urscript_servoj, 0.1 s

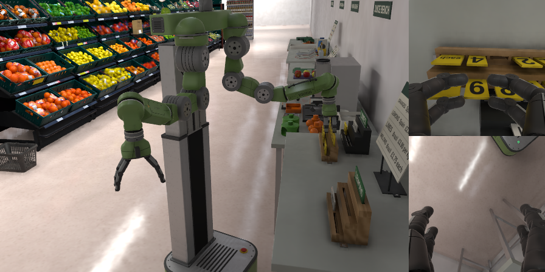R joints 80 0 79 34 120 148 -11, 159 -659 1066, 0 0 -100, 64 77 0, 126, tips 18 -74 147, 18 74 147, -18 74 147, -18 -74 147. L joints 15 -7 64 51 46 -128 -41, 530 316 980, 9 3 -100, -31 95 0, 24, tips 18 21 129, 18 -19 128, -18 -25 129, -18 25 130. Torso joints 813. Base. Camera 930 -1438 1601, -51 79 -34, 85 53 -4
servoj([1.4042, -0.0004, 1.3755, 0.5905, 2.0940, 2.5806, -0.1891]) # right
rq_move(0) # right
set_thumb([0.018, -0.074, 0.147]) # right
set_index([0.018, 0.074, 0.147]) # right
set_middle([-0.018, 0.074, 0.147]) # right
set_ring([-0.018, -0.074, 0.147]) # right
servoj([0.2587, -0.1254, 1.1209, 0.8857, 0.8013, -2.2415, -0.7074]) # left
rq_move(206) # left
set_thumb([0.018, 0.021, 0.129]) # left
set_index([0.018, -0.019, 0.128]) # left
set_middle([-0.018, -0.025, 0.129]) # left
set_ring([-0.018, 0.025, 0.130]) # left
set_torso([0.813])
set_base([0.000, 0.000, 0.0000])

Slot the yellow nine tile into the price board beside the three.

servoj([1.4055, -0.0003, 1.3757, 0.5902, 2.0945, 2.5805, -0.1903]) # right
servoj([0.2586, -0.1272, 1.1496, 0.8760, 0.8196, -2.2737, -0.6875]) # left
rq_move(194) # left
set_thumb([0.018, 0.023, 0.131]) # left
set_index([0.018, -0.024, 0.130]) # left
set_middle([-0.018, -0.023, 0.131]) # left
set_ring([-0.018, 0.023, 0.131]) # left
set_base([0.000, 0.000, 0.0001])
